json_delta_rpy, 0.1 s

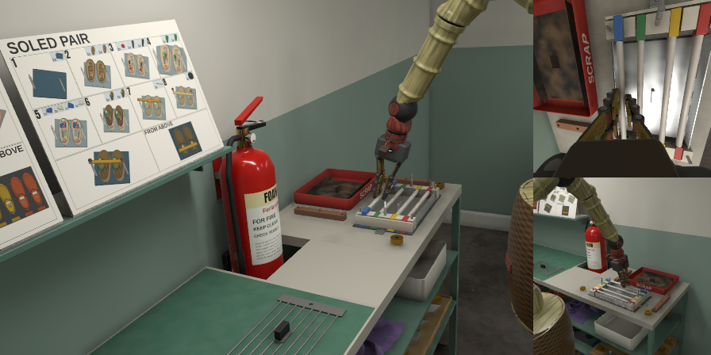R 521 -274 55, 24 -8 -97, -92 30 -25, 11. Base. Camera 462 1263 645, 25 -91 -32, -97 -23 -9

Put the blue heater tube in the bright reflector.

{"arm": {"position": {"x": 0.1, "y": 1.1, "z": -2.4}, "rotation": {"roll": -0.4, "pitch": -1.5, "yaw": 0.0}, "grip": 0.05}}
